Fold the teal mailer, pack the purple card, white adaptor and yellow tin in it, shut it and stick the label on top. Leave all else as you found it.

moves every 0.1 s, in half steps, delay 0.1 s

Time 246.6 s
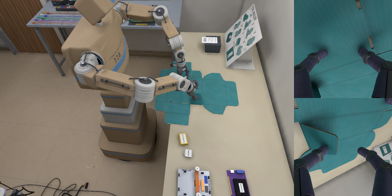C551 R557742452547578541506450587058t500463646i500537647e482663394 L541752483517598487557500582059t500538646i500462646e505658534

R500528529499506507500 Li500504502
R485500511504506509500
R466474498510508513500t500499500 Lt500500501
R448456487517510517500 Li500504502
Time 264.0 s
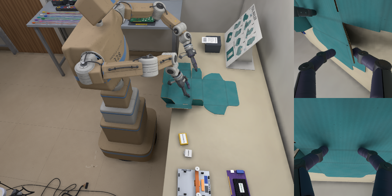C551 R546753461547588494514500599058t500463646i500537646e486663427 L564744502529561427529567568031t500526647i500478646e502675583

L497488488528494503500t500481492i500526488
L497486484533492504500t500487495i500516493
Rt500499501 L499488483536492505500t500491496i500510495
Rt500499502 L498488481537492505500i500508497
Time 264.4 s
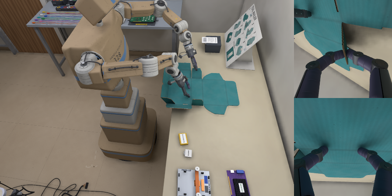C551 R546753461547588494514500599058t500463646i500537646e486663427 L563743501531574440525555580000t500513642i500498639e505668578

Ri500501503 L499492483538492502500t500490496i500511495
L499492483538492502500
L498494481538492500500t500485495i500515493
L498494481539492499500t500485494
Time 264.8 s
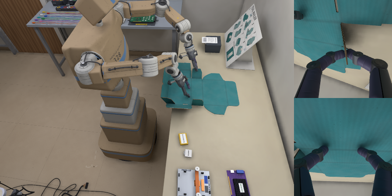C551 R545752461547588494514500599057t500463647i500536647e486662427 L563742498532588465518530594000t500513643i500498640e509659559

Rt500499500i500502501 L499496483539492499500i500516493
L499498483535494499500t500484493i500517491
Ri500503501 L498498486528496498500
L498500492517496499500i500518491
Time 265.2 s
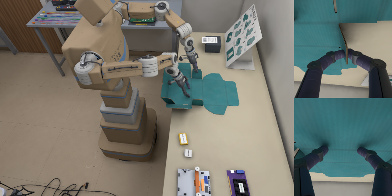C551 R545752461547588494514500599057t500463647i500536647e486663427 L563741496533593487514508599000t500512644i500499641e508657543

Rt500498500 L500502496509498500500
L499502498
hold
Ri500503501
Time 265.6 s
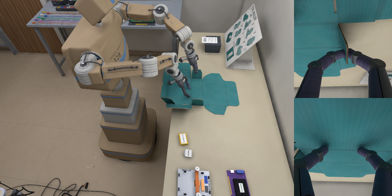C551 R546752461547588494514499599058t500463646i500537647e486663427 L563741495534594496513500599000t500512644i500499641e506657535

hold
hold
L495500498498500496500
R496518497499500503500 L489496494499500494500
Rt500497501 L481492493498500492500e506488517
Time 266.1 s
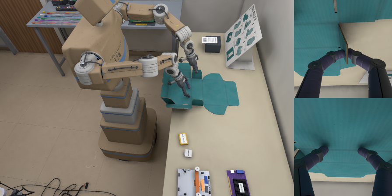C551 R546752461547588494514500599058t500463646i500537646e486663427 L563741494536593496513500599000t500512644i500499642e506656537

L473488490499502487500e506482522
L469490495498502486500
L464492499498502486500t500481491i500519489
L461492503497500488500
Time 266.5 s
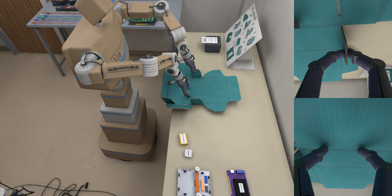C551 R546753461547588494514500599058t500462646i500537646e486662427 L559739494544590495513499599000t500512644i500499642e507654541

Ri500504502 L460496503497500488500
L455500503498500490500
R495514494 L453504504499500494500
R487494491499502503500 L453510504500500500500
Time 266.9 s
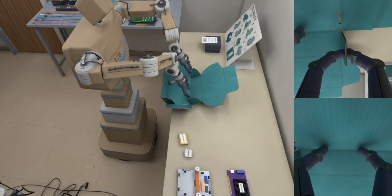C551 R546752461547588494514500599058t500462646i500536646e486662427 L552738495552585493513500599000t500511645i500498643e508653546

R477470484503506505500t500496501i500505502 L455516503501500506500i500521487
R467442480512516507500t500498500i500504501 L457520502502500514500
R458424476524524509500i500500499 L460528503502500519500
R456426472531530510500t500501500i500498499 L466530503503500521500
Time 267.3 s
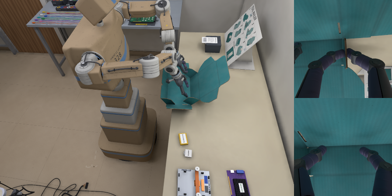C551 R541745458544590496521495598066t500459647i500541648e487658422 L545741495549587494514500599000t500511645i500498642e508654546

R458432467532532512500t500502500i500499499 L473532504503500521500
R458442462533532513500t500500499i500499499 L483528501501500517500
R457448456535532513500i500501499 L490524502
R457454450535534513500t500498500e469486400 L496520500501500506500i500519489
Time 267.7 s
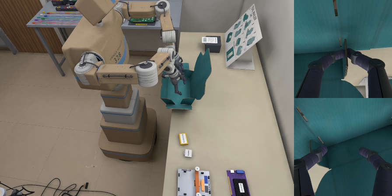C551 R532733451537592508542476587063t500460646i500540647e485651403 L540745496539592495514500599000t500512645i500499642e508656546

R457456445533534513500 L498518501
R456460443533532513500i500501500 L500514500
R453462438533532513500t500499500i500501500
R452466430533532513500
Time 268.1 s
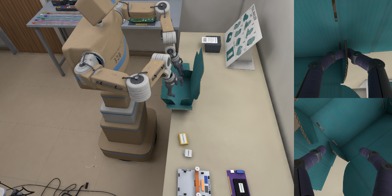C551 R523724439533592523565460565066t500459646i500541646e474650377 L540747496538592496514499599000t500512645i500499642e508657546

R450468422533532513500t500498500i500502501
R448474418530528512500t500499500i500501500
R451482419527526511500t500498500i500502500
R456494415528524509500t500499500i500501500e390518426
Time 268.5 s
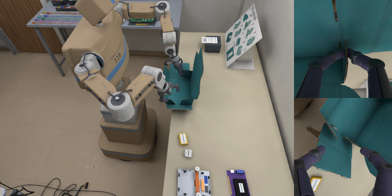C551 R513719423532588535580455540069t500457646i500542647e455653358 L540747496538592496514499599000t500512645i500499642e508657546

R461506412530522508500t500499500 Le500502500
R474528415532514507500
R483548422534510506500t500499500i500501500
R491566447533508504500
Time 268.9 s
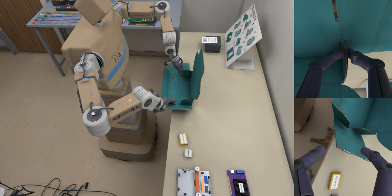C551 R507724406533580551586452520071t500456646i500543647e435658348 L540747496538592496514499599000t500512645i500499642e508657546

R494570474532508503500t500498500i500502500
R496560506528508503500
R499542531521508503500t500498500i500502500
R499526540515506504500
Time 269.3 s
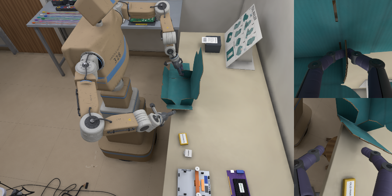C551 R506736405534569564588452505074t500455646i500545647e432665347 L540747496538592496514499599000t500512645i500499642e508657546

R499516536510504502500
R499506522507502501500
hold
hold
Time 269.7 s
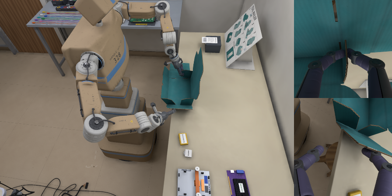C551 R506738410534566567588453501075t500454646i500545647e433667348 L540747496538592496514499599000t500512645i500499642e508657546

hold
R502484514493498499500t500499500i500501500 L499508503
R505470531485498500500t500498500i500503500 L499510503
R509460547478500499500t500498500
R508460554473502499500t500497500i500503500 L499510503
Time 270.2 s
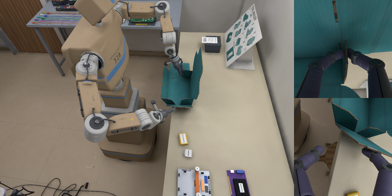C551 R507735413533570563588453505078t500453646i500547647e436665349 L539747496538592496514499599000t500512645i500499642e508657546

R505464562471504498500t500498500 L499510503
R504472569468506497500t500498500i500503500
R503482573470508497500i500503500e588478543 L501508502
R504488571472508493500t500497500i500505500e592478554
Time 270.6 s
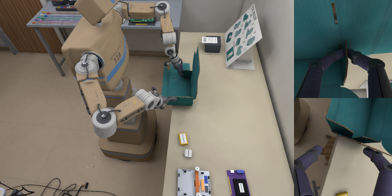C551 R509730423536580548588454511082t500450646i500549647e445663352 L539748496538592496514499599000t500512645i500499642e508657546

R500496553480504494500t500497500i500505500e572482550
R496500535484500494500t500495500i500507500
R495504518489498496500i500507500
R496502515491498495500t500495500i500508499
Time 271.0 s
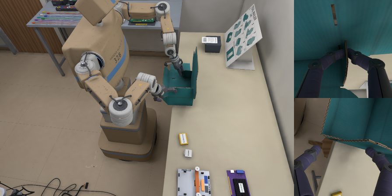C551 R509729434541585533586452516092t500446646i500555647e461659362 L540748496538592496514499599000t500512645i500498642e508658546

R496506515492500497500i500507499
R495510518494502496500t500496500i500507499
R496516529502514490500
R496522539509524487500t500500499i500502500
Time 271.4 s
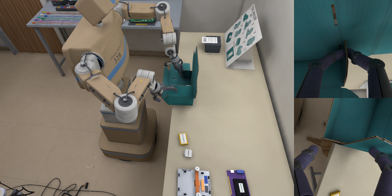C551 R509731437544585529585450517103t500442646i500561646e465660366 L540748496538592496514499599000t500512645i500498642e508658546

R498518538508524489500t500501500i500499500
R501510526506514495500t500504500i500495501
R503504516504506498500i500494500
R504500509i500493501
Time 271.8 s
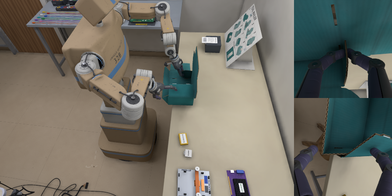C551 R509734442554580527583444502102t500443646i500561646e469665371 L540748496538592496514499599000t500512645i500498642e508658546

R503498507i500494501
R503496507i500493501
R503498507t500501500
R505498506t500497500i500495500
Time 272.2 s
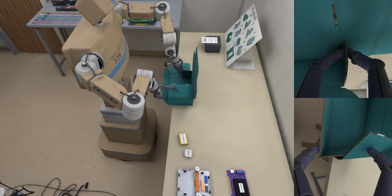C551 R510734443554580527583444501095t500445646i500556647e470664371 L540748496538592496514499599000t500512645i500498642e508658546

R505498506i500495500
R505496506498496501500i500495500
R505498506496494500500i500494500
R505500506496490500500i500494500
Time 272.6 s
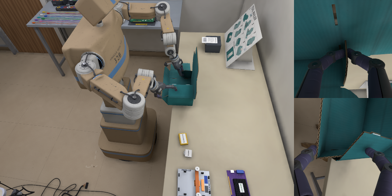C551 R512734443554580527583444503093t500441646i500551646e470664372 L540748496538592496514499599000t500512645i500498642e508658546

R505502506496488500500i500494500
R505502506493486499500i500494501
R505504506489484501500i500494501
R507508510486480507500i500494501
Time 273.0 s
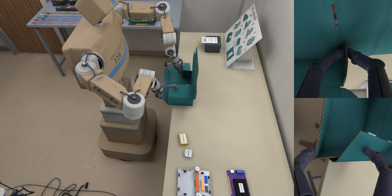C551 R513735444552581528582443511090t500441646i500547646e471665372 L540748496538592496514499599000t500512645i500498642e508658546

R506510513481478511500i500495500
R504512514478480515500i500495500
R501508511485488511500i500495500
R497506508492494506500t500505500i500498500
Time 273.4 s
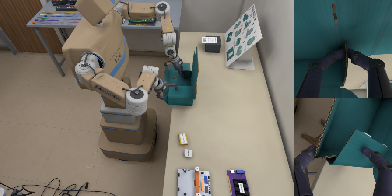C551 R514736445544586525582450527087t500441646i500545646e474662377 L540748496538592496514499599000t500512645i500498642e508658546

Rt500514500i500486499
Rt500523499i500472496 Lt500481490i500519490
Rt500528499i500462493
R499500503t500521498i500469493
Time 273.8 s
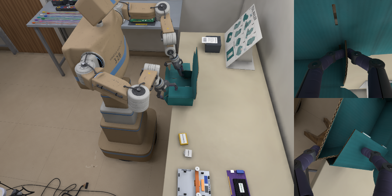C551 R514737446542588523583452530072t500451646i500539646e476662379 L540748496538592496514499599000t500512645i500498642e508658546

Rt500518497i500477494
Rt500516496i500484496
Rt500508499i500496501
Rt500498501i500506504
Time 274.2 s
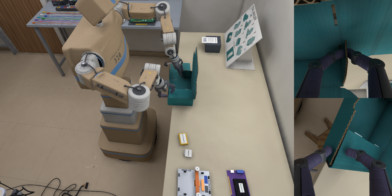C551 R514737446541588523583453531017t500475643i500509640e476661379 L540748496538592495514499599000t500511645i500498642e508658546

Rt500498502i500506505
hold
hold
Ri500502501
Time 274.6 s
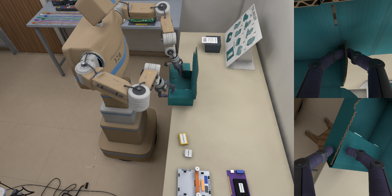C551 R514737446541588523583453531024t500473645i500513644e476661379 L540748496538592495514499599000t500511645i500498642e508658546

Rt500499500i500502501
R500500500497496504500t500497500i500506502
R496500497493490508500t500499500i500508502
R497500495488486512500t500489501i500522502
R497502495487484515500t500496501i500513502
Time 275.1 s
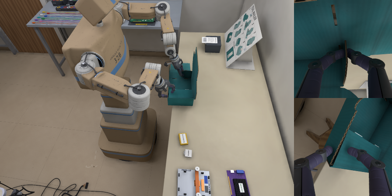C551 R514738446538590523583456534030t500471645i500518645e476661380 L540748496538592495514499599000t500511645i500498642e508658546

R497502495487482515500t500489500i500522500
R497500495485480511500t500499500i500512500
R498500492484474508500t500488500i500523499e512480525
R502502490480466505500t500488500i500522498
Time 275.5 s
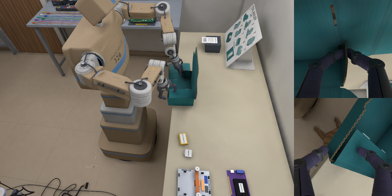C551 R513738444527595518581468548060t500462646i500538646e478658383 L540748496538592495514499599000t500511645i500498642e508658546

R506502489481464502500i500520498 L496504502
R507504492483464501500t500497499i500509498
R509502496484468499500t500501500i500502500
R510502498486470498500t500504500i500498501
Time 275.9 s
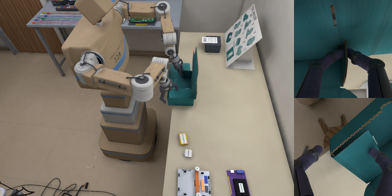C551 R514739442521597511565478572092t500452646i500560644e481654388 L540748496538592496514499599000t500511645i500498642e508657545

R511502499486474498500t500501500i500494502
R509504500486474498500t500508500i500481502
R508504503487478500500t500516498i500469500
R506506504487482500500t500521497i500462497
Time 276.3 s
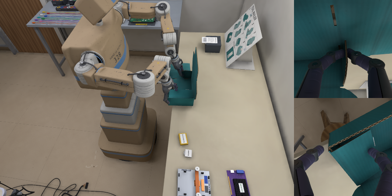C551 R517740441521598506552483584084t500455646i500555646e482653392 L540748496538592496514499599000t500511645i500498642e508657545

R506506504487486500500t500520496i500466494
R505508502485488500500t500495501i500499500
R505506506486488502500t500491502i500509502
R505508506486488502500t500492502i500512503
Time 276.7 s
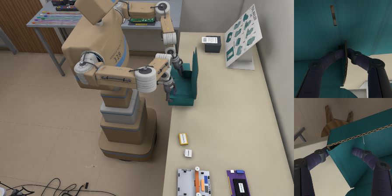C551 R518742442520598499541493591042t500469645i500527645e484653400 L540748496538592496514499599000t500511645i500498642e508658545

R504510505487488501500t500499501i500507502
R504510503487486501500t500503500
R503512501489484501500t500505500i500501500
R504514500488480499500t500504499i500493499
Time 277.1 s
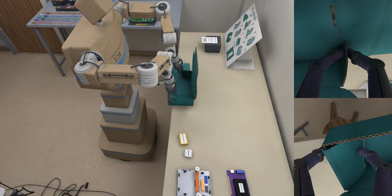C551 R520744442519598492532502595056t500465646i500538647e486653406 L540748496538592495514499599000t500511645i500498642e508657545

R504516498490478498500t500504499i500490498
R503514496493478499500t500504499i500489498
R503510496496482500500t500505499i500491499
R502508495497486499500t500505500
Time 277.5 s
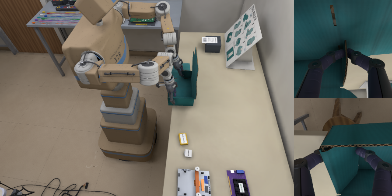C551 R521747442521597489518507598045t500469645i500531645e486654407 L540748496538592495514499599000t500511645i500498642e508657545

R500504496499490498500t500505500
R498502496t500506499i500494499
R498498496502496499500t500507499i500492499
R497498495t500507499i500490499
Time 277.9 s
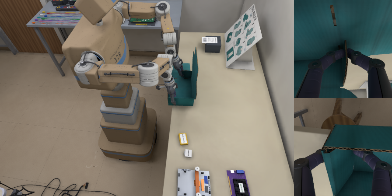C551 R521748441522597490512508599039t500473645i500528645e486655406 L540748496538592495514499599000t500511645i500498642e508657545

R497496495504498498500t500508499i500488498
R497496495504500500500t500508498i500487497
R497496495504500500500t500510498i500486497
R497494495504500500500t500511497i500486496e499492487
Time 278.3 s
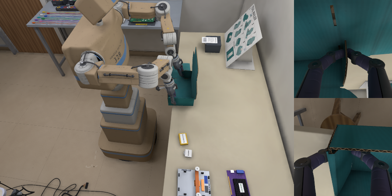C551 R521748440522597492511505599028t500477645i500522645e485655403 L540748496538592495514499599000t500511645i500498642e508657545

R497494495504500500500t500511497i500487496
R497494495504500500500t500512497i500486496
R498494496504498500500t500512496i500484495
R497496495504498498500t500512496i500482494
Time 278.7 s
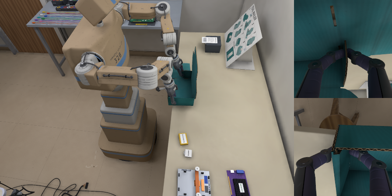C551 R521748439522597496511502599020t500482644i500518645e484653400 L540748496538592495514499599000t500511645i500498642e508658546

R498496496506500499500t500513495i500480492
R496496497511500499500t500514495i500478491
R496494497514500498500i500476490
R498494496514500498500t500515494i500475489
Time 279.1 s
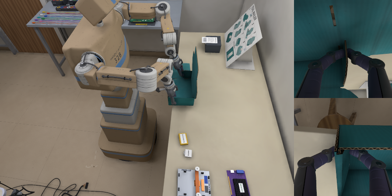C551 R521747438523597501510496599018t500484644i500519646e483654394 L540748496538592495514499599000t500511645i500498642e508658546

R499492498515500500500t500515494i500473488
R499492498515500500500t500516493i500471486
R497494499511500499500
Rt500517493i500470485
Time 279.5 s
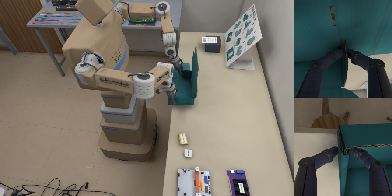C551 R521746438524596511510486599014t500486644i500516646e480655388 L540748496538592495514499599000t500511645i500498642e508658546

Rt500518492i500471484
Rt500518492i500472485
Rt500518492i500474486
Rt500517493i500475486 Lt500484492i500517491
